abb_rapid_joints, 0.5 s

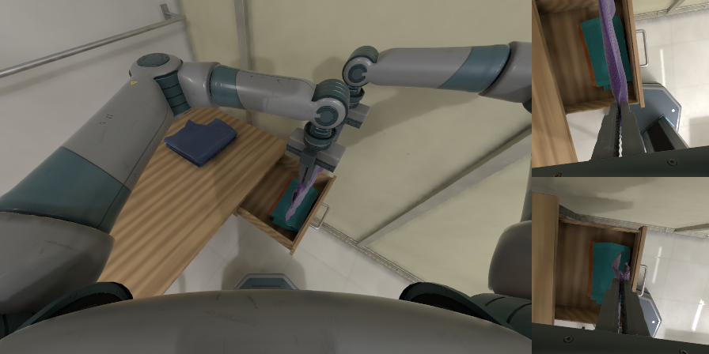R joints 102 43 -106 107 96 -80 -83, 590 -228 1028, 0 0 -100, -57 -82 0, 5. L joints 91 1 -90 108 91 -90 73, 433 -119 1028, -1 0 -100, -57 -82 0, 5. Torso joints 767. Base. Head 0 54. Camera 129 -2 1482, 58 0 -82, 0 -100 0
T_ROB_R: MoveAbsJ [102.0,42.5,-105.7,106.7,96.0,-80.2,-82.7], vmax, fine, tool0;
T_ROB_R: g_MoveTo 5.5;
T_ROB_L: MoveAbsJ [90.9,0.8,-89.7,108.4,91.0,-90.1,72.6], vmax, fine, tool0;
T_ROB_L: g_MoveTo 4.7;
Set_torso [767.1];
Set_base [0.0,0.0,0.0];
Set_head [0.1,54.5];

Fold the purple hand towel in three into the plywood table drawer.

T_ROB_R: MoveAbsJ [101.7,42.7,-105.8,106.8,95.6,-80.0,-83.0], vmax, fine, tool0;
T_ROB_R: g_MoveTo 4.3;
T_ROB_L: MoveAbsJ [90.6,0.8,-89.9,108.4,90.6,-89.9,73.2], vmax, fine, tool0;
T_ROB_L: g_MoveTo 0.0;
Set_head [0.1,54.4];
